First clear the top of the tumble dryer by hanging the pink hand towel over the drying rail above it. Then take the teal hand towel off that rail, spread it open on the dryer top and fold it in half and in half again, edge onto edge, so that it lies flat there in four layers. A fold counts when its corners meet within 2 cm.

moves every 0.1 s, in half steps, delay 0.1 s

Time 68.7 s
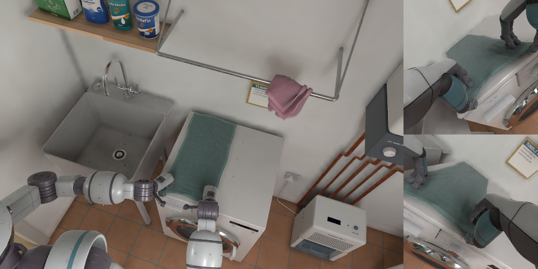C556 R518849385501600503527496596033t520532653i530586654m506585654e499816247 L466850400503600505449505414035t521470653i529414654m506414654e335803382

R502522501t502503501i500496500m500495500 L501516503t500495500i500504500m500505500
R502518501i500493500 Lt500495500m500504500
R502518501m500495500 Lt500499500i500500501m500504501
Rt501504500i500494500m500495500 Li500498500m500504500
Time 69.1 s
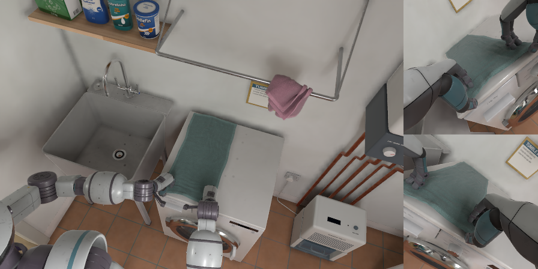C556 R518849384501600503527496596029t520533653i530582655m506581654e499816247 L466850400503600505449506414031t521468654i529416654m506417654e335803382

Rt501505500i500493499m500495500 Lm500504500
Rt501506500i500493499m500495500 Lt500495499i501502500m500501500
Rt501506500i500494500m500495500 Lt501485497i500509499m500503499
Rt501507499i500495500m500496500 Lt502476493i500515497m500506498
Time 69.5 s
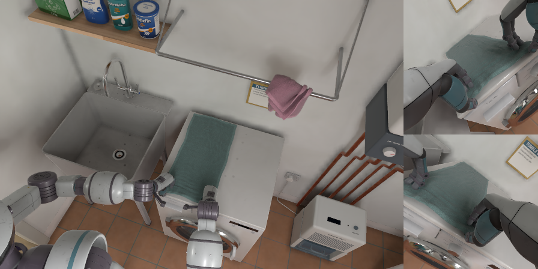C556 R518849384501600503527497596021t520534654i530575654m506576654e499816246 L466850400503600505449506414030t521468653i529416654m506420654e335803382

R502518504t501508499i500495500m500495500 Lt503472492i500515496m500507498
Rt501509499i500494499m500495500 Lt503473492i500511497m500506499
Ri500494500 Lt503474492
Rt501508499i500495500m500496500 Lt503475492i500504499m500503500
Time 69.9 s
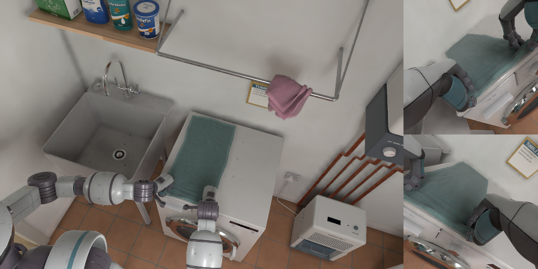C556 R518849384501600503527497596012t520537654i530569655m506569654e499816246 L466850399502600503449504414013t521463653i529431651m506427651e335803382

Rt501508499i500495500m500496500 Lt503474492i500504499
R502516504t501508499i500495499m500496500 L504510514m500502500
R503504502t501508499m500496500 L504498514t503473491i500504499m500502500
R505490503t501508499m500496500 L504482514t503473491i500504499m500502500
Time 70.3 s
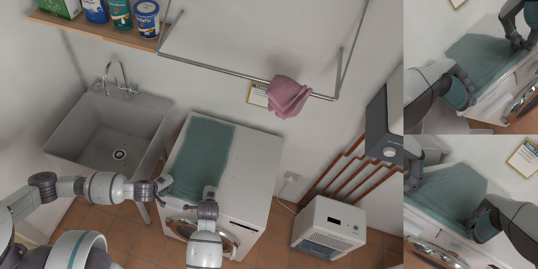C556 R518849384501600504527496596003t520541654i530564655m506565654e499816246 L466850399502600503449503414008t521461653i529434650m506430651e336803382

R504470505t501508498i500495498m500499499 L506458513t503473491m500502500
R501452503t502518495i499488496m501496498 L504440509i500505499m500502500e505468519
R499446497t503527490i499482492m501493496 L499440497t502482493m501503499e504454530
R498448496t504529489i499480492m501492496 L498446496t502482493i500510497m501504499e503444536
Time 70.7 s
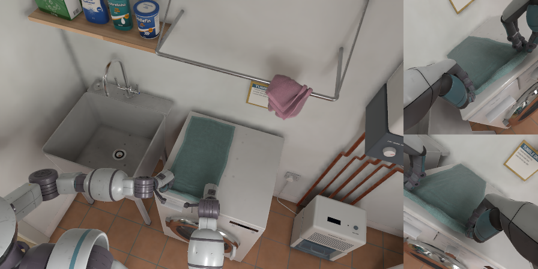C556 R519843385501600504527496596000t521543654i530563655m506563654e501814247 L466843401502600503449504414000t522451651i530431652m506431652e336800384

R501470498m500492496 L499468497500500500500e502460524
Lt502482493i499511496m500505499
R500504500t504530489i501481492 L502502501t502481493
hold
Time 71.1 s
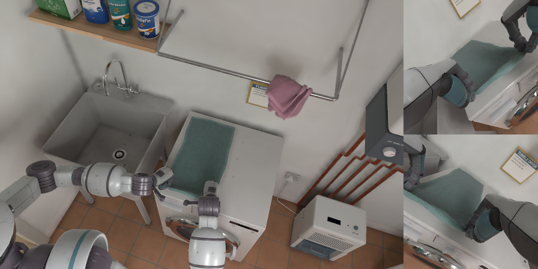C556 R519836385501600504527496596000t520543654i527562654m505561653e503812248 L466835400502600504449504414000t522451651i530431653m506431652e336792389

Lm500505498
Rm501494497 L498502499t503481493i500512496
hold
Lm500506498
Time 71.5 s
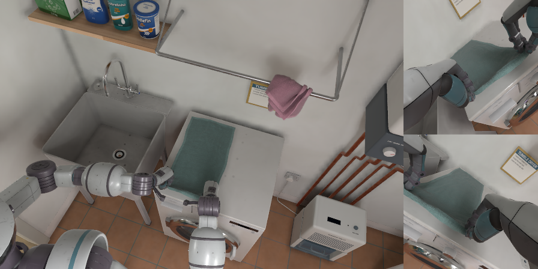C556 R518836385501600504527496596000t521542654i531561654m505559653e503812248 L466835400502600504449504414000t521450651i529430653m506431653e336792390

Lt503480492i500513495
hold
Li499513495m501506498
Lt502479492
R501498498 L499500497
R495482488496498500500 L495482485504502498500
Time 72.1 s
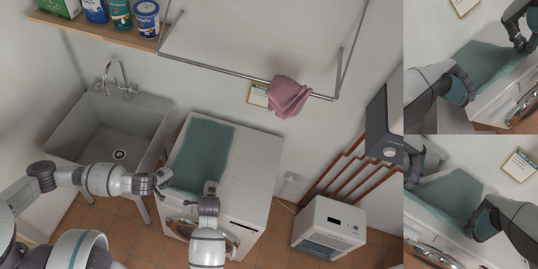C556 R518836385501600504527496596000t522542654i531561654m506559653e503812248 L466835400502600504449504414000t522450652i530431653m506432653e336792390

R488460472490496501500 L487460470507504495500i500514495
R481438457486494504500 L477438455509506492500m500506497e477486512
R474424448484492504500 L472426445511508493500
R473418446479492504500 L472420440511508493500t502478491
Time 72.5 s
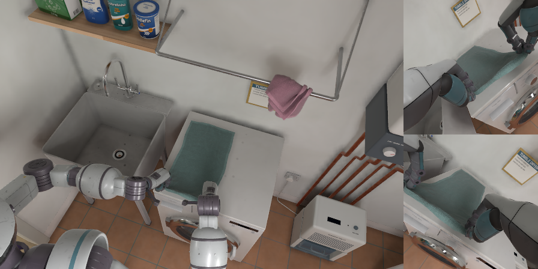C556 R516826378500600497524503597000t522542654i531561654m506559653e507808246 L463825394507599509447512416000t522450652i531431654m506432653e333791391

R474416444477492503500 L473418439514508492500e486480513
R474416444479490504500 L473418439514510492500e489476515
R473416443478490506500 L472418440514510492500e494474515
R475422447478492506500 L473424443511508493500e498478512
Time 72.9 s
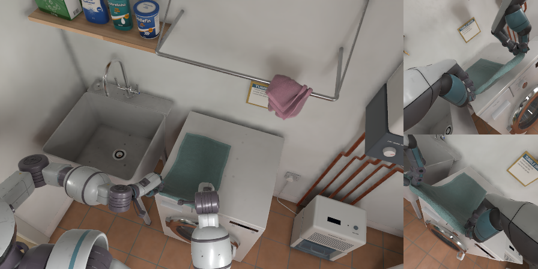C556 R510809366498599484517516597000t522542654i531561654m506559653e514799246 L457808381515597519442524422000t522450652i531430654m505432653e329787394

R479428456479492504500e543444513 L477430452511508493500e503478511
R489442475485492503500e548430509 L485444473507506495500e503478511
R498456499490492501500e543438518 L497458498505504499500e501478510
R510472531496490502500e537454532 L512474532e497480510
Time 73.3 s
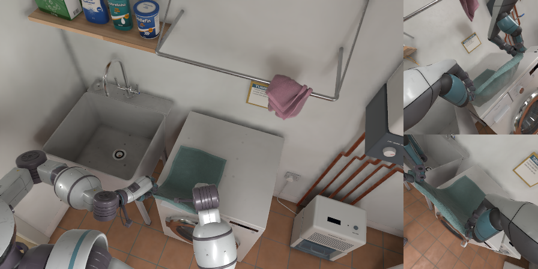C556 R506795358497596473511527595000t522542654i531561654m506559653e523788248 L453794373521595525440533427000t522450652i531430654m505432653e329782396

R521486556501490503500 L523488557499502502500e492480509
R529496574503490502500 L530496577e491482511
R531496580505488499500 L532496585497500501500e492482509
R528496571505490499500 L528496576497500501500e496486507
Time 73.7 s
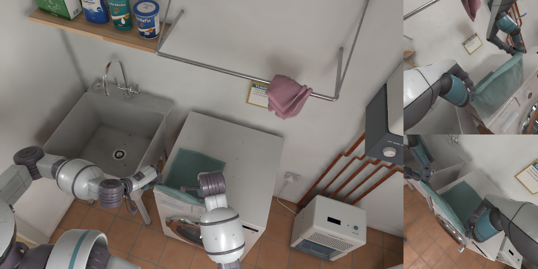C556 R510792370498596473504527596000t522542654i531561654m506559653e530779256 L458791386520595525439532427000t522450652i531430654m505432653e328778398

R522494554505492499500 L522494558e497486505
R513498530 L512498532
hold
hold
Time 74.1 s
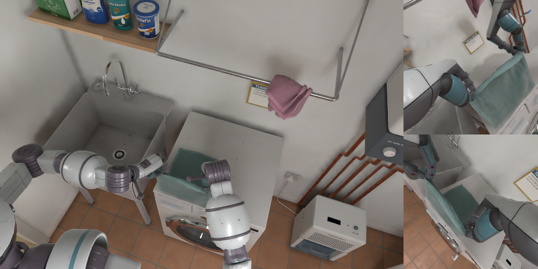C556 R514791380500597475499525597000t522542654i531561654m506559653e535772264 L462791396519595523439530427000t522450652i531430654m505432653e328775399

L499500497500500500500
L500500500
hold
hold
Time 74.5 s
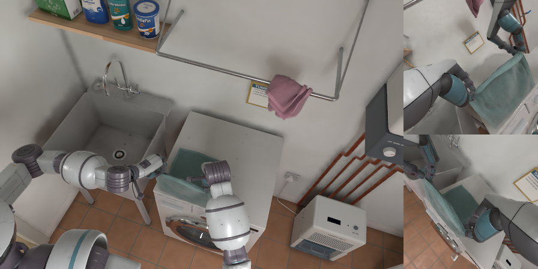C556 R514791380500597475499525597000t522542654i531561654m506559653e535772264 L462790396519595523439530427000t522450652i531430654m505432653e328775399

R500500500
hold
hold
L500500500
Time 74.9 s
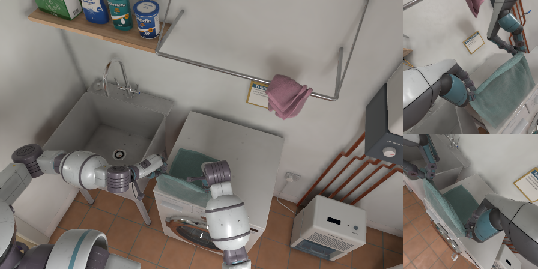C556 R514791380500597476499524597000t522542654i531561654m506559653e535772264 L462790396519595523439530427000t522450652i531430654m505432653e328775399

hold
hold
hold
hold
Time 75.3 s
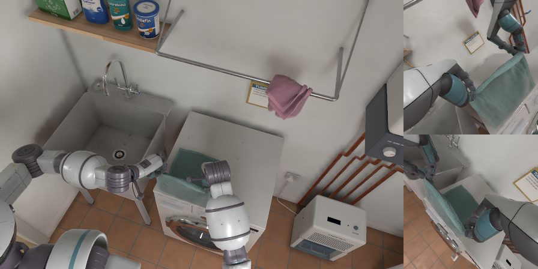C556 R514791380500597476499524597000t522542654i531561654m506559653e535772264 L462790396519595523439530427000t522450652i531430654m505432653e328775399

hold
hold
hold
hold
hold
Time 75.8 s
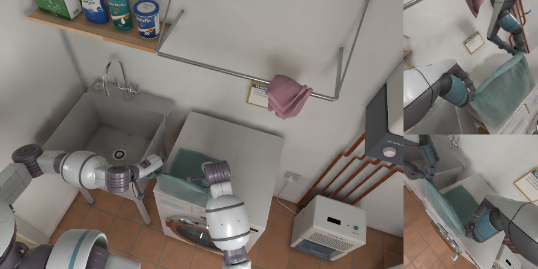C556 R514791380500597476499524597000t522542654i531561654m506559653e535772264 L462790396519595523439530427000t522450652i531430654m505432653e328775399

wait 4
R501502503 L501502503
R505510512502500501500 L505510512
R510520522504500500500 L509522524
R514534536509500500500 L515534538497500501500
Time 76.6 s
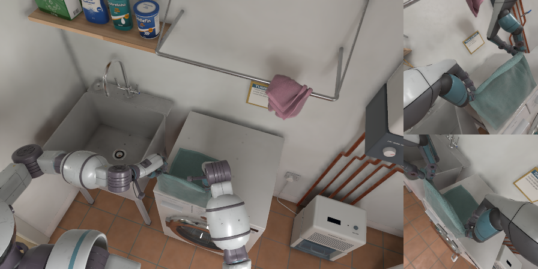C556 R515793381500597476499524597000t522542654i531561654m506559653e535772264 L463792398519595523439530427000t522450652i531430654m505432653e328775399

R519544548512500500500 L518542549
R523552557512500500500 L522550558499500502500e499508497
R527558561514500499500 L525558565499500502500e504506498
R528560564516500500500 L527562570497500501500e507510495
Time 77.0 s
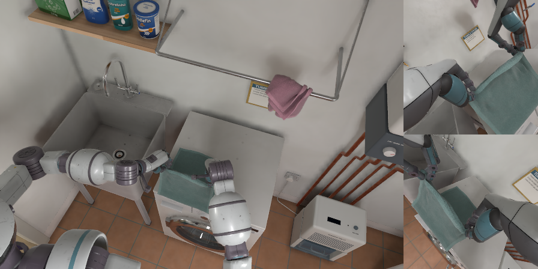C556 R519802392500599483499517599000t522542654i531561654m506559653e535772266 L467801408518596522438528427000t522450652i531430654m505432653e328778398

R527562566516500500500 L528564571497500501500
R527562566516502500500e503500523 L528560571497500501500
R527562566516502500500e502502524 L527560570499500502500
R525556560514500499500 L522556566499500502500
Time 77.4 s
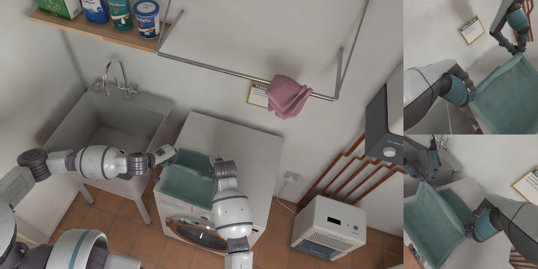C556 R525815406499600493500507600000t522543654i531561654m506559653e536772271 L473815423516597520438525426000t522450652i531430654m505432653e331780397

R523550557514500499500 L522550558e519502495
R518542545513502498500 L517542547498500499500m501506497e516486504
R513532533510502499500 L512530535e513470510
R506516517507500499500 L507512520e507476508
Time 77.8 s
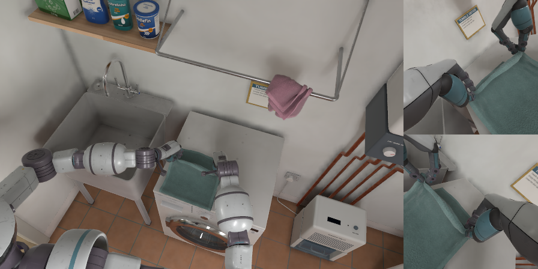C556 R529825417500600501501499600000t522543654i531561654m506559653e536773277 L477825434515597518438524425000t522450652i531430654m506432653e336780396

L501504505
hold
hold
hold
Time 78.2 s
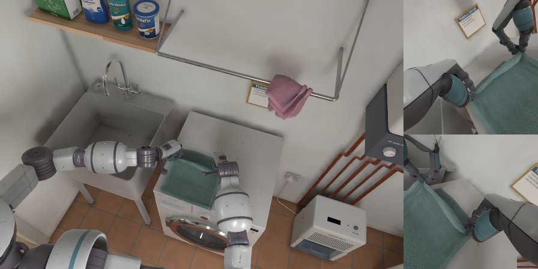C556 R530826419500600503501497600000t522543654i531561654m506559653e535775278 L478826436516597518438524426000t522450652i531430654m506432653e337777397

hold
R506510517500502500500 L508508518499500502500
R512518532500504500500 L513516537498500503500
R516526544498504499500 L517526551495500504500
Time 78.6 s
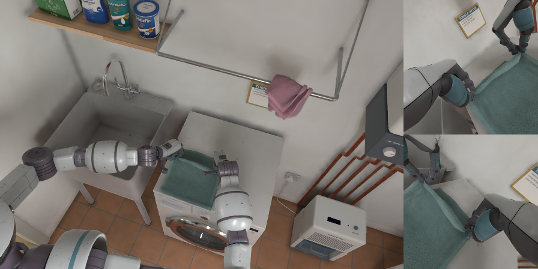C556 R530828421500600503501497600000t522543654i531561654m506559653e535775279 L479827438515597518438523425000t522450652i531430654m506432653e338777397

R515534546496504500500 L519534552493500505500
R515542546490506501500 L518540549489496507500e550488494
R515546543483508502500 L517544542487494511500
R513548542481508501500 L517546539485492514500
